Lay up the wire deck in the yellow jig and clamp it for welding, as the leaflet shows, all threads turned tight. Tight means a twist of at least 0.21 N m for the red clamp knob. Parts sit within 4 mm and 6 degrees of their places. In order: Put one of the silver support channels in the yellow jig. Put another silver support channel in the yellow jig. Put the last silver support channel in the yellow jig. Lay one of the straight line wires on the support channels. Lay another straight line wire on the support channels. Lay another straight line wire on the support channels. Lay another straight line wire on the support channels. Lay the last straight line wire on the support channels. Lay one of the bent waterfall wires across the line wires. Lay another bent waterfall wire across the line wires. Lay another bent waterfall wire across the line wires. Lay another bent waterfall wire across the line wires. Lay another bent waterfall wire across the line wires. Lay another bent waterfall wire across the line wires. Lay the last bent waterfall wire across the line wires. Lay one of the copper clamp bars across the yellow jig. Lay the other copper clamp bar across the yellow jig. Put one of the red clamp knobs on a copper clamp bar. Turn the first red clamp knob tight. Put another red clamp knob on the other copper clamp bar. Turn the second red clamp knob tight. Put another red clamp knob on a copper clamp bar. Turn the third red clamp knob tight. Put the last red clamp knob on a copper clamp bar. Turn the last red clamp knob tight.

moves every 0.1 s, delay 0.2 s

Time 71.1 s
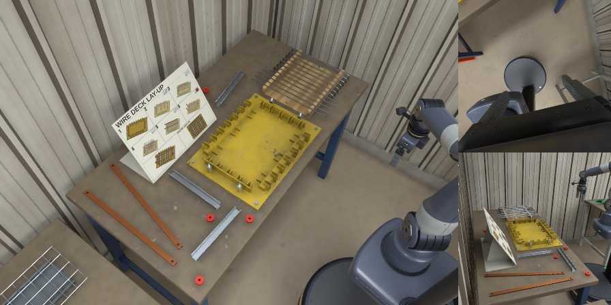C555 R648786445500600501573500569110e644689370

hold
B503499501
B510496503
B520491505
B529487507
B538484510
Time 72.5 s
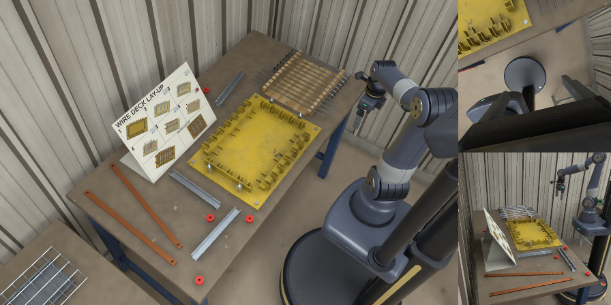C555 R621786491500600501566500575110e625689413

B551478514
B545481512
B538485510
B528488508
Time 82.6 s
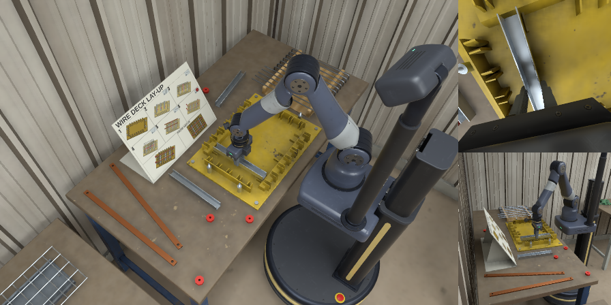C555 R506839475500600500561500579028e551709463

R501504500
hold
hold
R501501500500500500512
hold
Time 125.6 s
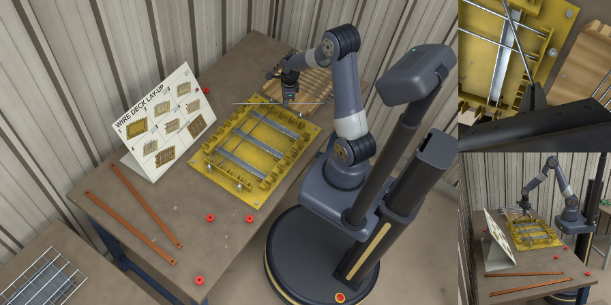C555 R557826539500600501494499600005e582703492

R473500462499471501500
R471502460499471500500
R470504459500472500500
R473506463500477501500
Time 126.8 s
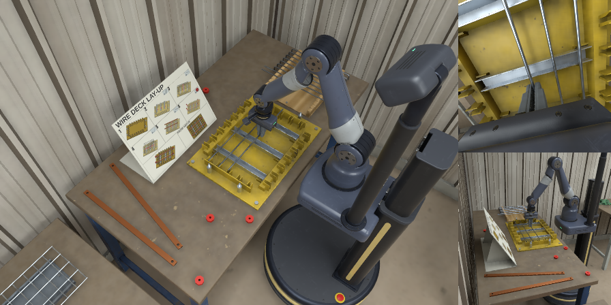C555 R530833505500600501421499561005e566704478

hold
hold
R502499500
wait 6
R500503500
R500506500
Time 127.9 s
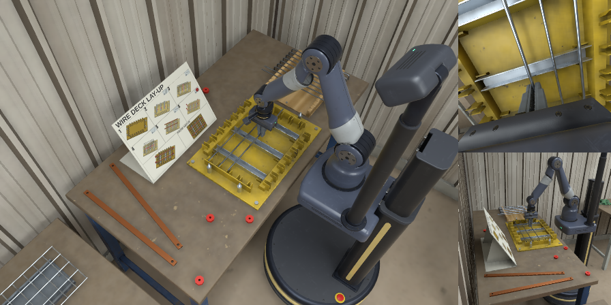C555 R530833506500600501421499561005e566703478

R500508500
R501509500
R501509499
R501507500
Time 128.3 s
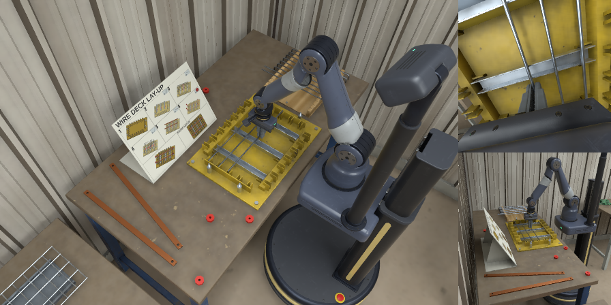C555 R530836506500600501421499561005e564705479

R501503500
hold
hold
R501500500500500500511
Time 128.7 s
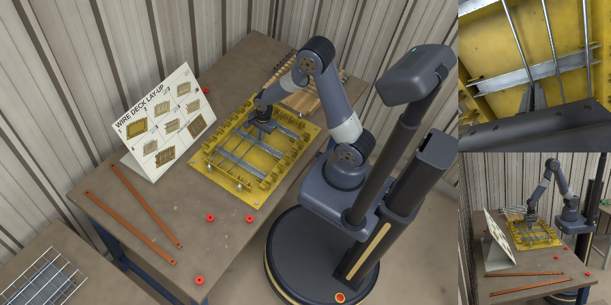C555 R530839506499600501421499561005e563707481

hold
hold
hold
R500496500
R500491500
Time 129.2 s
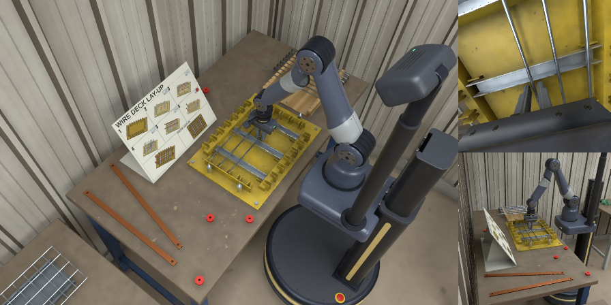C555 R530839506500600500421499561016e562707481

R501484500500501500500
R503477502500503500500
R509474510500508500500
R517474522500514500500
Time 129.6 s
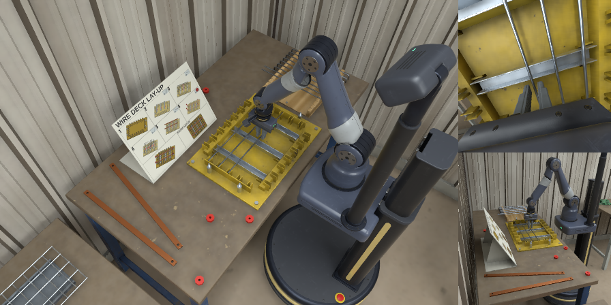C555 R530835506500600501421499562016e565705479

R525479533500520500500
R532485543500527500500
R537491548500532500500
R539495551500536500500
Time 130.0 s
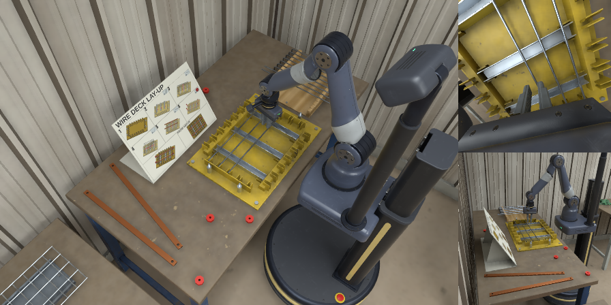C555 R537825514499600501435499576016e575700478

R539498551500538500500
R537500550501538499500
R538500550501538499500
R538500551500537500500
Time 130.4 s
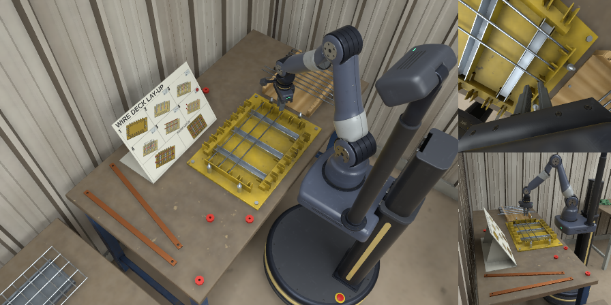C555 R554822536499600500483500599016e583701487

R538501550500534500500
R536502547501529499500
R531502541501523499500
R524502533500516500500
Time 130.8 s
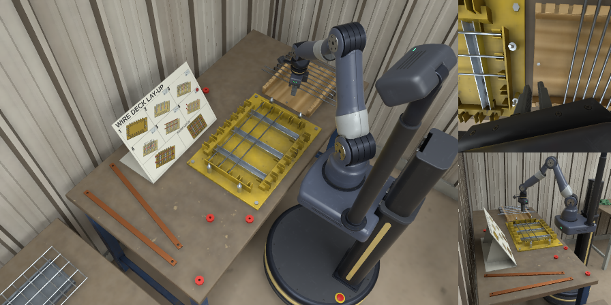C555 R571822557499600500537500593016e590706499

R516504521500509500500
R509507511501505499500
R503507504
hold
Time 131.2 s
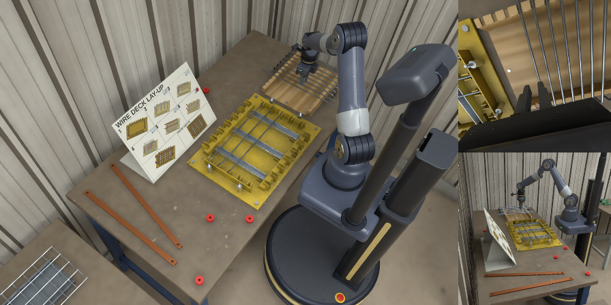C555 R582823572499600500560501580016e594711508

hold
R500499499
hold
hold
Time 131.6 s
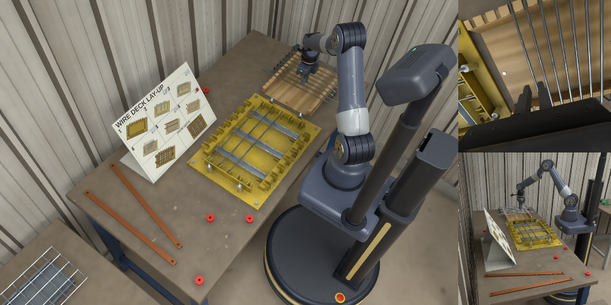C555 R583825573500600501561499579016e594713509

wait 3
R500503499
R500508499
R501515499
R501519499
R501519500
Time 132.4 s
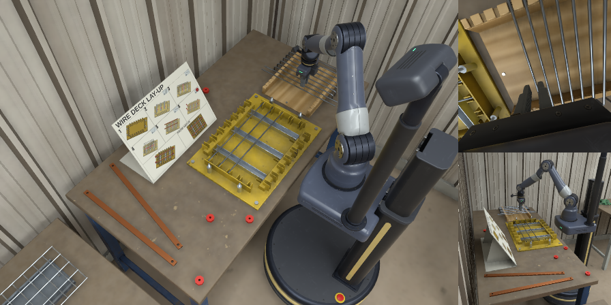C555 R583827573500600501561499579016e594713510

R501516499
R501512499
R500509499500500500484
hold
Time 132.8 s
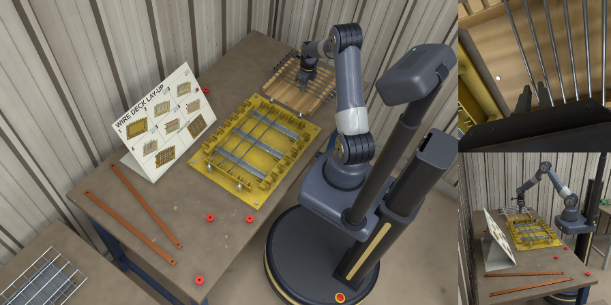C555 R583835573500600501561499579016e593717514

hold
hold
hold
hold
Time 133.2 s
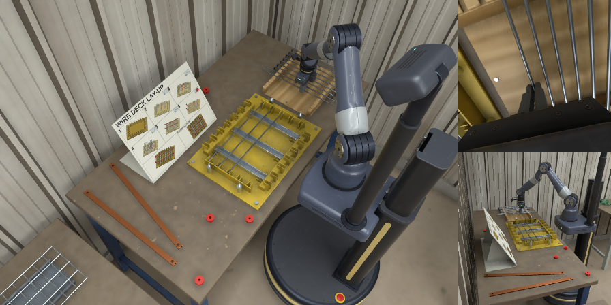C555 R583837573500600501561499579005e593719515

R500494500
R500487499
R497479496500496501500
R492475492500492500500
R483478483500488500500
R473486474500484500500
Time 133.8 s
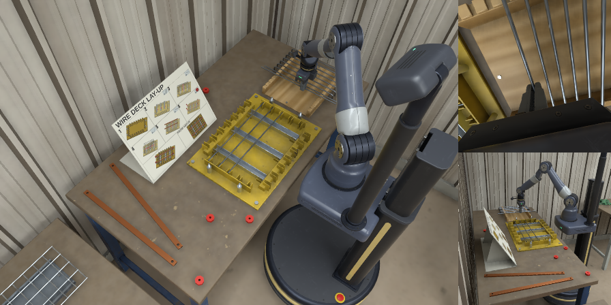C555 R583832572499600501559500581005e593716512

R467494466500479500500
R464498461500475500500
R465499459500473500500
R469499459500472500500
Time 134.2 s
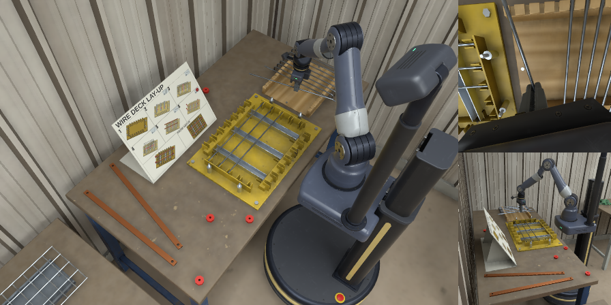C555 R571826562500600501538499593005e589709504

R473499460499472501500
R476499459499472501500
R478499457500472500500
R479499455500472500500
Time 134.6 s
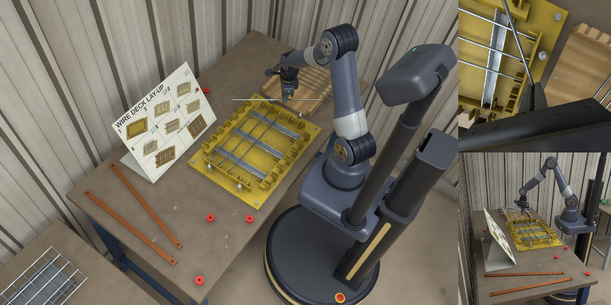C555 R557826545500600501496499600005e582705494

R482499452499472500500
R484499450499473500500
R486499447500474501500
R489501446500475501500
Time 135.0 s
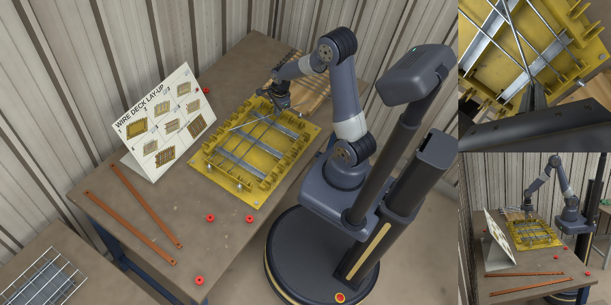C555 R547826525500600501454499589005e578701484

R493505455499481500500
R494510466499487500500
R497515481499493500500
R500516493499497500500
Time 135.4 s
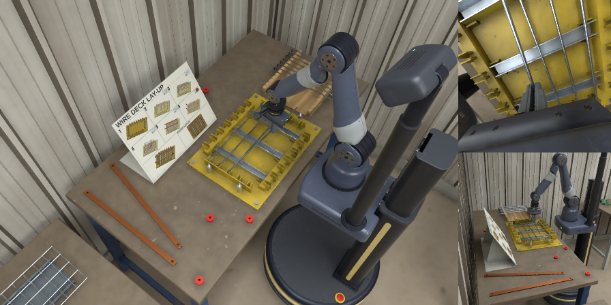C555 R541827503500600502426499567005e576698473

R500509499
hold
R501499500
hold
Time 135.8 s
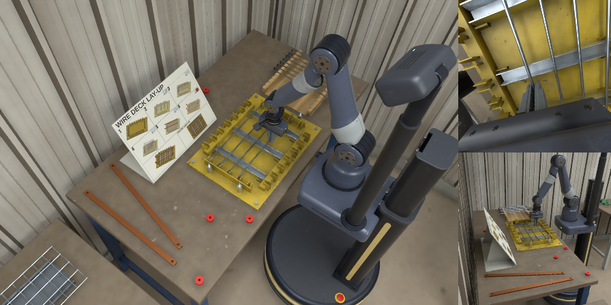C555 R540833498500600500421500561005e571700474

hold
hold
hold
R501500500
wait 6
R500503500500499501500
R500506500
R501508500
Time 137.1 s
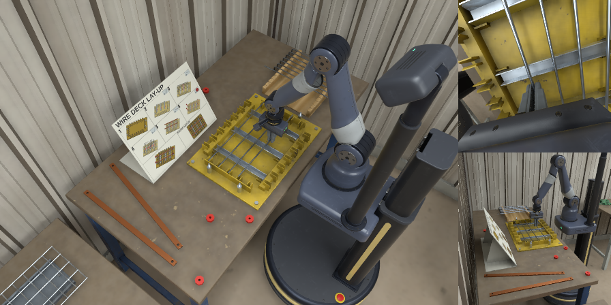C555 R540833498500600501421500562005e571700474

R501509500
R501509500
R500507500
hold
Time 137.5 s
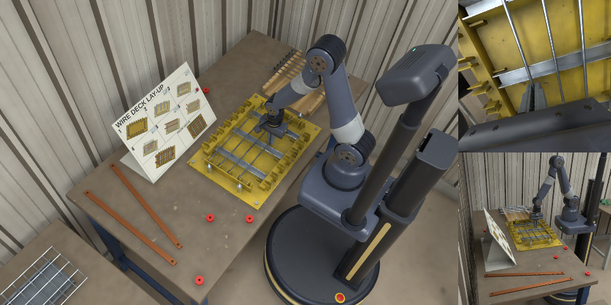C555 R540837498499600501421499561005e568702476

hold
R501500500500500500511
R501500500
hold
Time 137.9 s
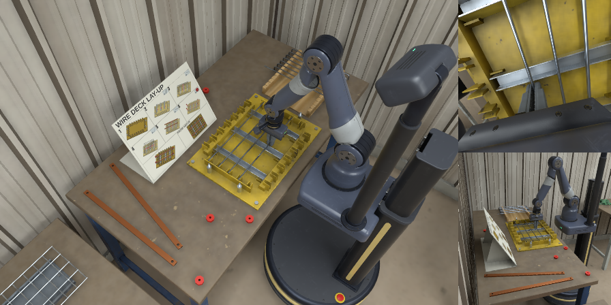C555 R540839498499600501421499561005e567703478

hold
R501499500
R501494500
R501487501
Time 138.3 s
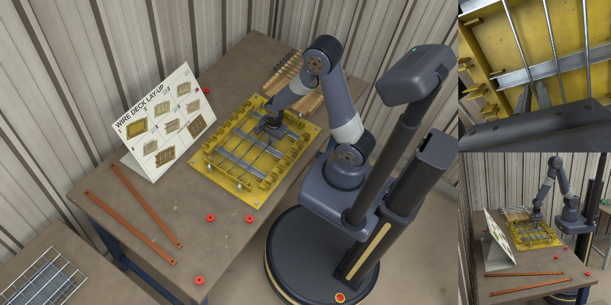C555 R540839498499600501421499561016e567703478

R502479503500502500500
R505474508500506500500
R512473521500512500500
R520476535500518500500
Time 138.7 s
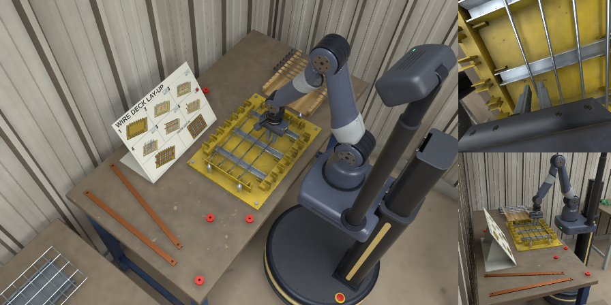C555 R541832499499600501422499563016e571700475

R527483547500524500500
R531490554500530500500
R532495558500534500500
R532498558500536499500
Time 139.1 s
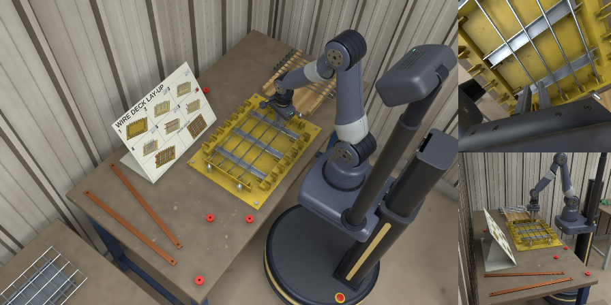C555 R550823515499600501445499584016e582697475

R533500558500537499500
R533501559501538499500
R533501560501538499500
R533500558500536500500
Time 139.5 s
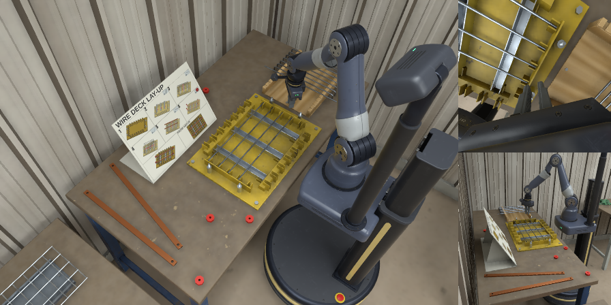C555 R565822540499600500497500600016e587700487

R532501556500531500500
R530501554501527499500
R525502545501520499500
R519503533501513500500
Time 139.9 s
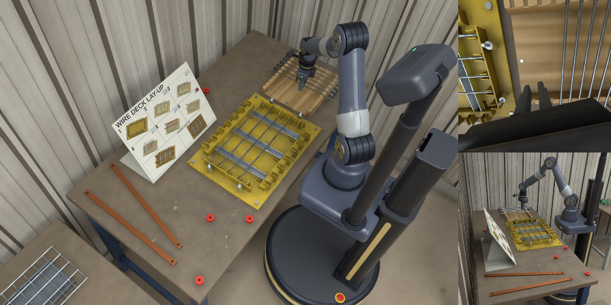C555 R580822565499600500546500589016e593707502

R511506521501507500500
R505508509
R502506502
R501502500500501500500
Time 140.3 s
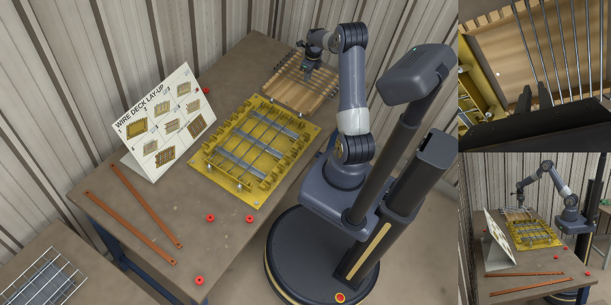C555 R587824578499600501561500579016e596714511

R500500499
hold
hold
hold
R499499499
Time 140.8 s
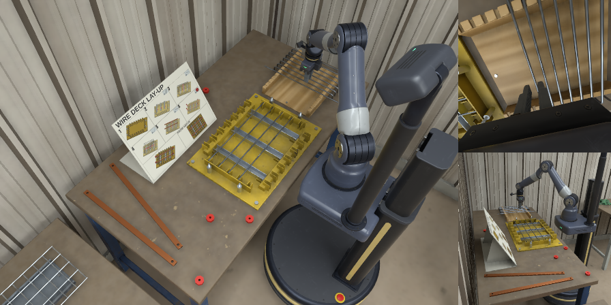C555 R587825578499600500562500579016e596715512

hold
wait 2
R500503499
R500508499
R500514499
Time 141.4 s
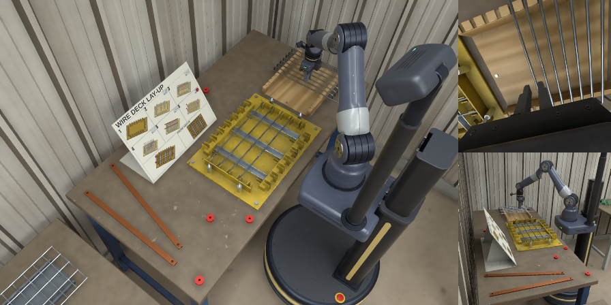C555 R587825578499600500561500579016e596715512

R500519499
R500519499
R500515500
R500511500
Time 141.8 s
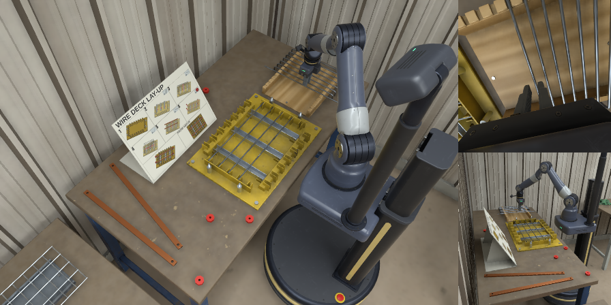C555 R587831578499600500561500579016e596718515

R501509499501500500484
R501505499
hold
hold
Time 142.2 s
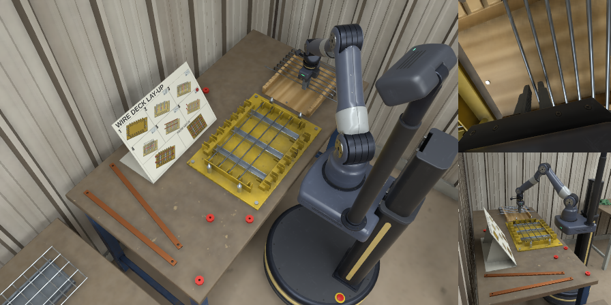C555 R587837578499600501561500579014e595721517

hold
hold
R500493499
R499486499500499500500
R497479495500496500500
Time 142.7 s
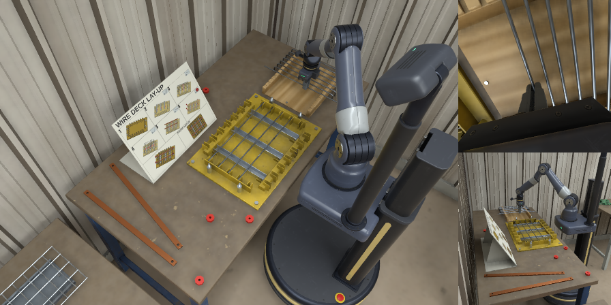C555 R587837578499600501561500579005e595721517

R492475489500493500500
R483479478500489500500
R474486467500484500500
R469493457500478500500
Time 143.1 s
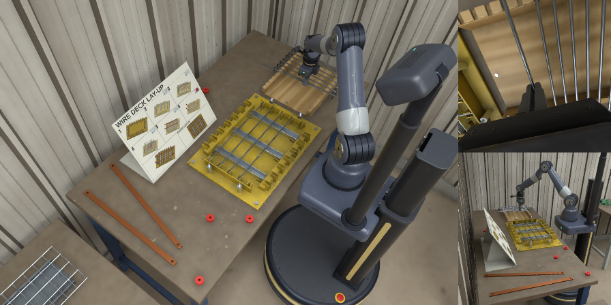C555 R584828575499600501555499583005e595716513

R467497452499474500500
R469499449499472500500
R472500450500472501500
R476500451500472501500
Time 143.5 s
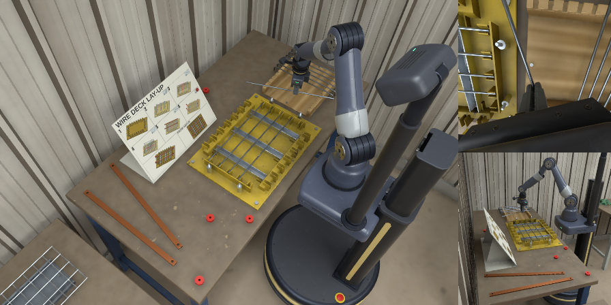C555 R570826556500600501523499597005e589708502

R479499451499472500500
R482499450499472500500
R484499449500472501500
R486499446500472501500
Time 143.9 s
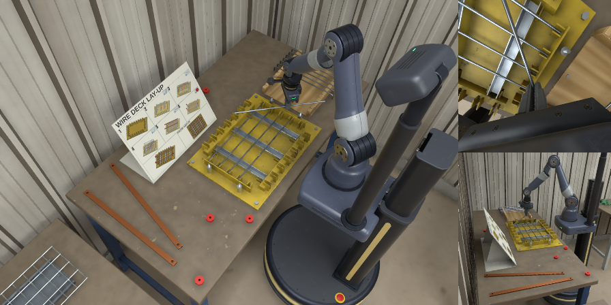C555 R559826535500600501479499598005e584702490

R488499442499472500500
R491500441499473500500
R494501442499476500500
R496505451499482501500
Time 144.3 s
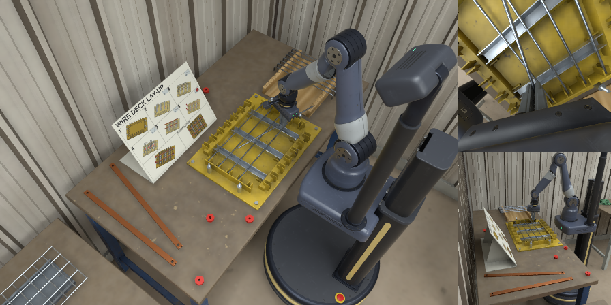C555 R552826510500600501440499580005e582697477

R498510463499488501500
R499514480499493500500
R500516492499496500500
R500511498
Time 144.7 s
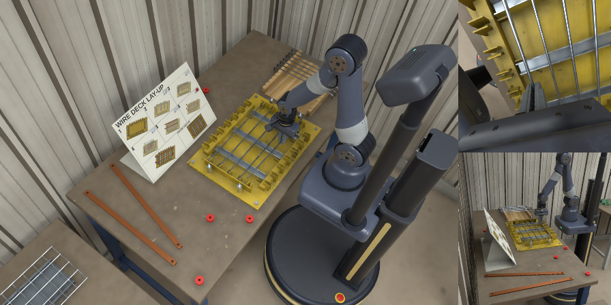C555 R550829491499600501422499563005e581695468

hold
hold
hold
hold
hold
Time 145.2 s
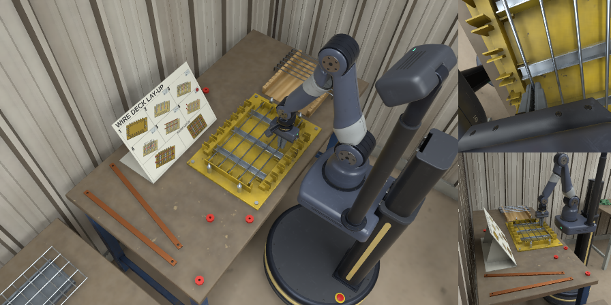C555 R550833490499600500421499561005e576697471

R501500501
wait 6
R500502500
R500506500
R500509500
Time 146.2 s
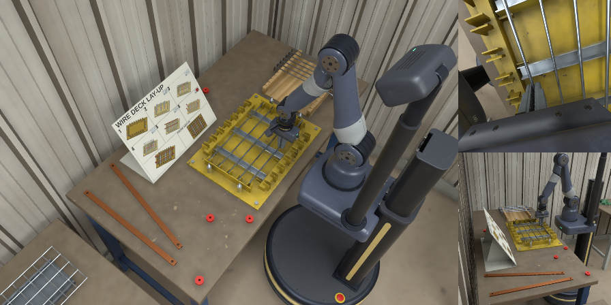C555 R550833490499600500421499561005e576697471

R500510500
R500508500
R501506500
R501503500
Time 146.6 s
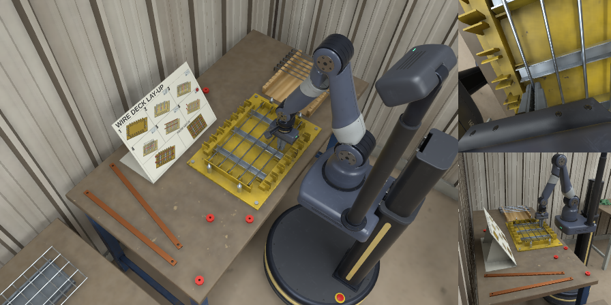C555 R550837490499600500421500561005e572699474

R501501500
hold
hold
R500500500500500500511
hold
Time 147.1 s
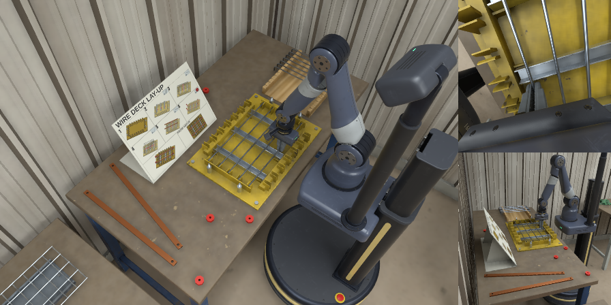C555 R550839490499600500421499561005e571700475

hold
R501500500
R501497500
R501491500
